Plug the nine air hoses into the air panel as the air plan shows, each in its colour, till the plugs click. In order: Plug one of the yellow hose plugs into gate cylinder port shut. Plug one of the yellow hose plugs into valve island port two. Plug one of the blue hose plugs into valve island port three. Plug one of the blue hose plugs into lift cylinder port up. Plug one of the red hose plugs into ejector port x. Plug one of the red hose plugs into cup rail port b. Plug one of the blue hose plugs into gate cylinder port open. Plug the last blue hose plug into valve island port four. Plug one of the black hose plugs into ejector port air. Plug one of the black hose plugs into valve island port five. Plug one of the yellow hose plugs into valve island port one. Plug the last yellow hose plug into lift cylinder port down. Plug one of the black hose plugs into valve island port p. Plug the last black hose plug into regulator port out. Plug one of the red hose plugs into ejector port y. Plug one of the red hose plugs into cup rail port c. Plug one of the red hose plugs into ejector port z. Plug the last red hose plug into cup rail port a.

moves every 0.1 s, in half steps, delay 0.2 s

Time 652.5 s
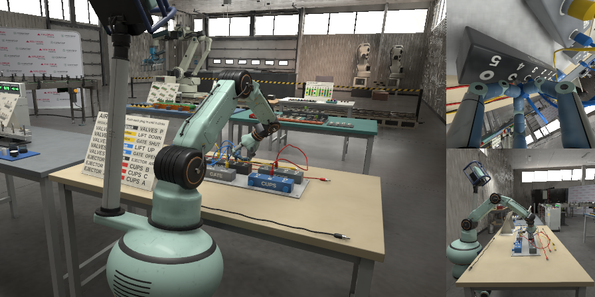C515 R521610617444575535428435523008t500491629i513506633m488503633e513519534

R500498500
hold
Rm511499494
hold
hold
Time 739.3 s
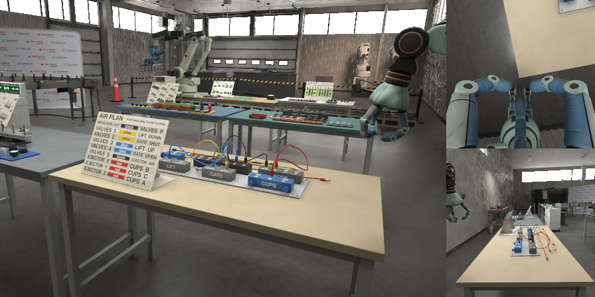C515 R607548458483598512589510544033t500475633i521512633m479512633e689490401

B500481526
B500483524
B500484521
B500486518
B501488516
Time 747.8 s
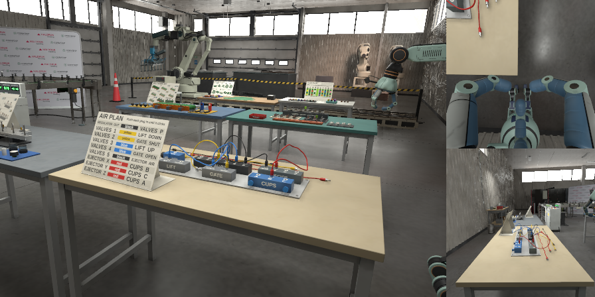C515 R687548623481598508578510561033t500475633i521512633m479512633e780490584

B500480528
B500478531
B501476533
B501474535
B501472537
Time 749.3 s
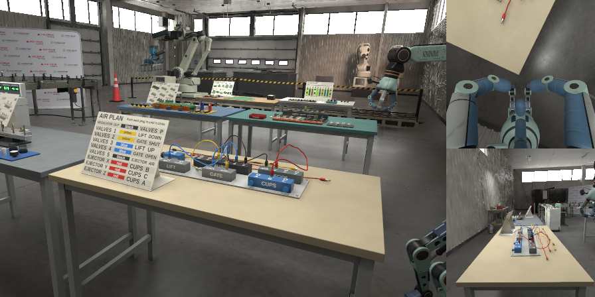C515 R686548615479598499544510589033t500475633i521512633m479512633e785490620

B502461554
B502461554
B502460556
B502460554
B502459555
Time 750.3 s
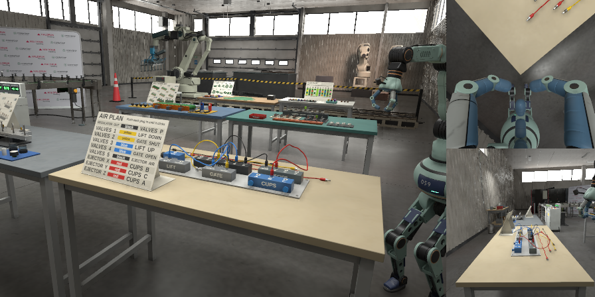C515 R688548607481598491504510599033t500475633i521512633m479512633e777490652

B502462552
B502462551
B502463551
B501465549
B501465548
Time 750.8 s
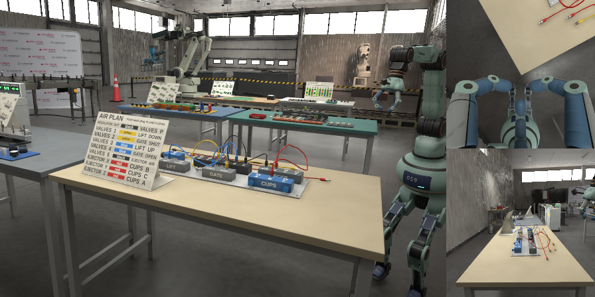C515 R689548604483598487484510598033t500475633i521512633m479512633e768490666

B502466546
B502468544
B501469542
B501470541
B501472538
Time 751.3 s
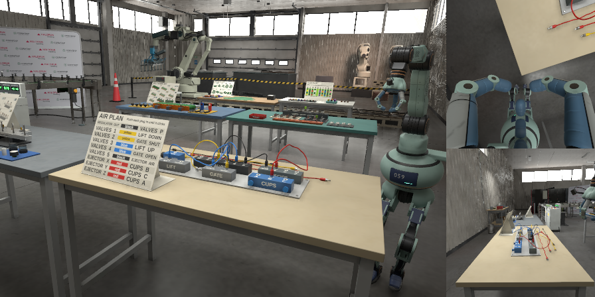C515 R692548601486598485467510594033t500475633i521512633m479512633e758490676

B501473536
B501475533
B500477532
B500479530
B500481527
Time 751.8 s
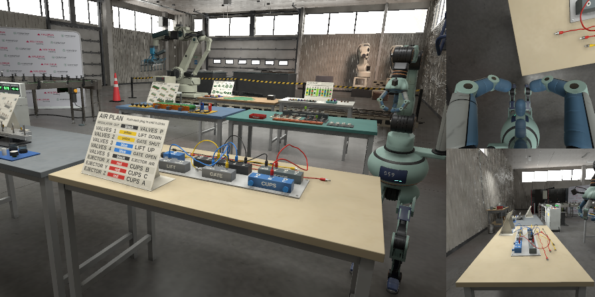C515 R693548599488598483455510589033t500475633i521512633m479512633e749490682

B501483523
B501485520
B500486518
B500488516
B500491513
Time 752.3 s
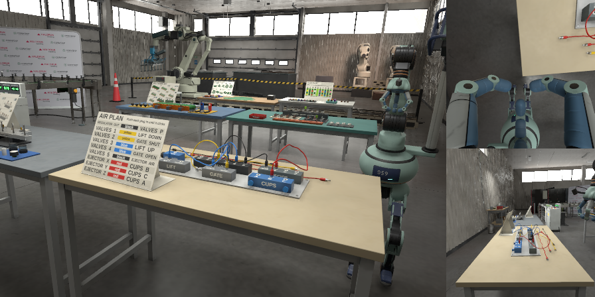C515 R695548598489598482448510585033t500475633i521512633m479512633e744490685

B500493510
B500495507
hold
B500499501
B500498500
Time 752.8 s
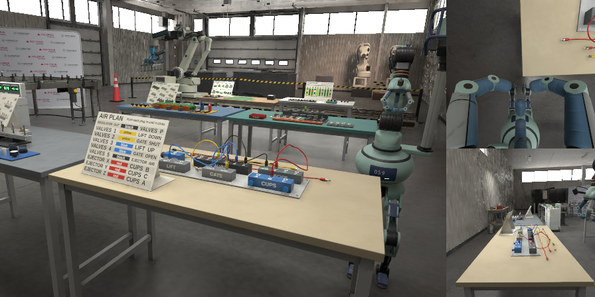C515 R695548598490598481445510583033t500475633i521512633m479512633e741490687

B501497500
B502494500
B503492500
B504490500
B504488500
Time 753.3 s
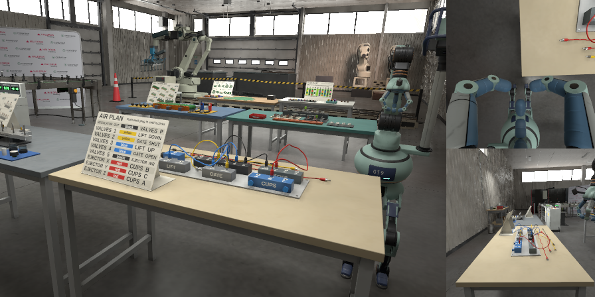C515 R693548598490598481445510583033t500475633i521512633m479512633e738490688

B504486500
B505484500
B506483500
B507481500
B507479500
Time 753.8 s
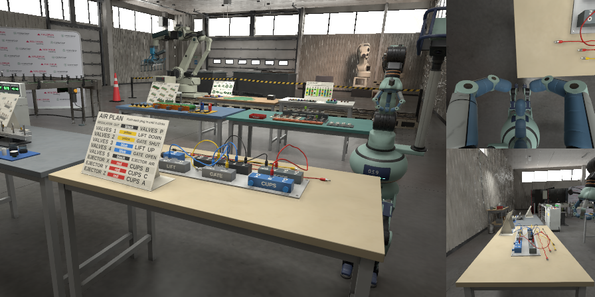C515 R686548600490598481445510583033t500475633i521512633m479512633e732490689

B508477500
B508475500
B509473500
B510472500
B510471500
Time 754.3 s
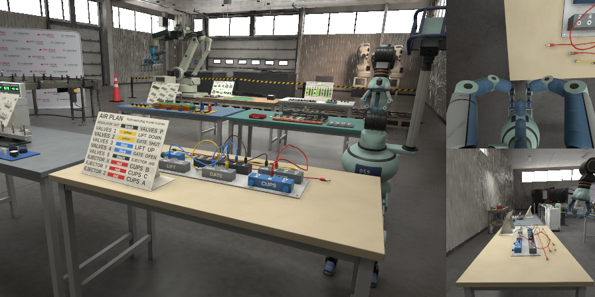C515 R671548602490598481445510583033t500475633i521512633m479512633e717490691

B510470500
B511468500
B512467500
B512466500
B512465500
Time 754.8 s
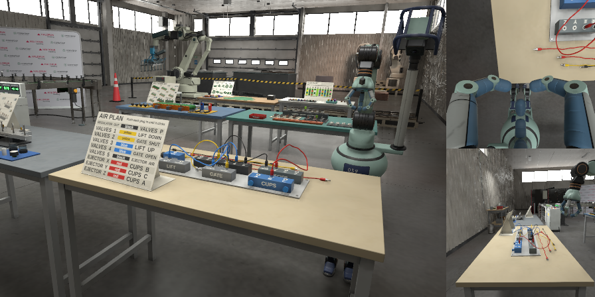C515 R653548604490598481445510583033t500475633i521512633m479512633e699490693

B512463500
B512462500
B513462500
B514461499
B513461499
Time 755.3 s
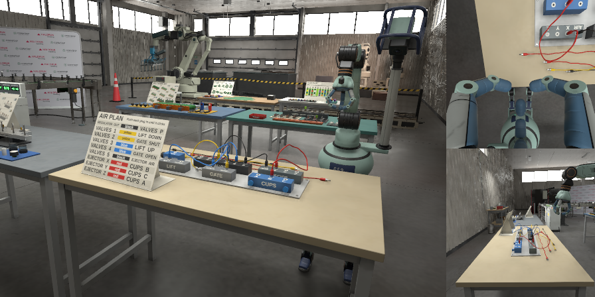C515 R632548607490598481445510583033t500475633i521512633m479512633e678490696

B513461500
B514460500
B514459500
B514459500
B514459500
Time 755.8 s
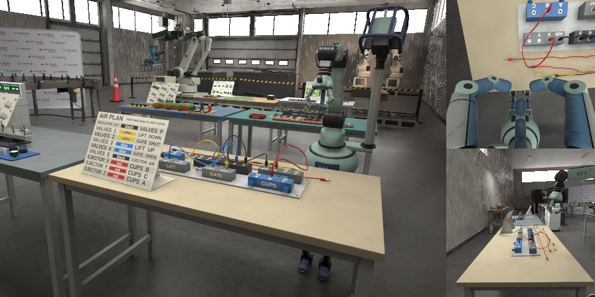C515 R609548610490598481445510583033t500475633i521512633m479512633e655490699

B513460500
B513461500
B514461500
B513461500
B513461500
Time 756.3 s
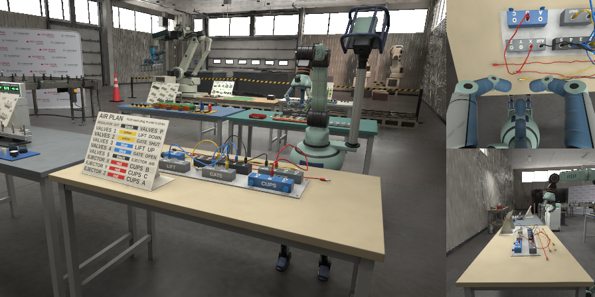C515 R586548613490598481445510583033t500475633i521512633m479512633e632490702

B513462500
B513463500
B512464500
B512464500
B512465500
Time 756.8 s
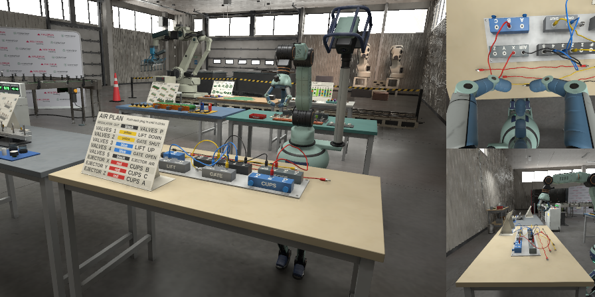C515 R565548616490598481445510583033t500475633i521512633m479512633e610490705

B512466500
B511468499
B510469499
B510471500
B510472500
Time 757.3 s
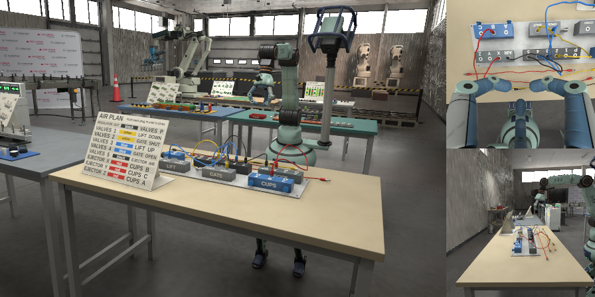C515 R545548619490598481445510583033t500475633i521512633m479512633e591490708

B509474500
B508475500
B508477500
B507479500
B507480500
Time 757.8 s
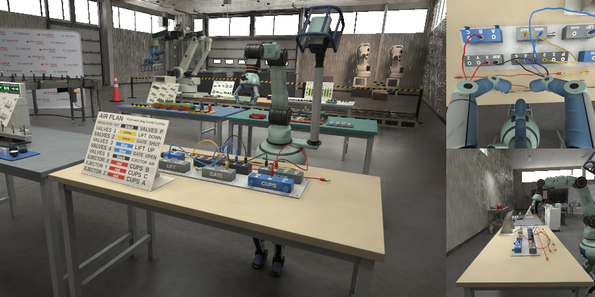C515 R530548621490598481445510583033t500475633i521512633m479512633e576490710

B506482500
B506483500
B505486500
B504488500
B503490500
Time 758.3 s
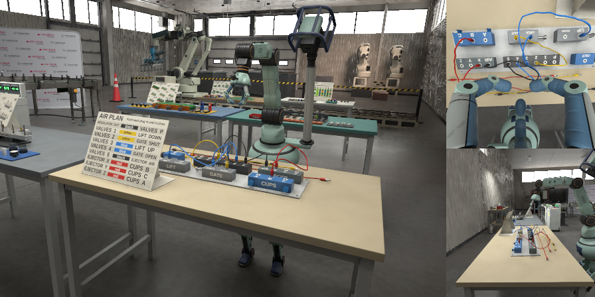C515 R520548623490598481445510583033t500475633i521512633m479512633e566490712

B503492500
B502494500
B501496500
hold
hold
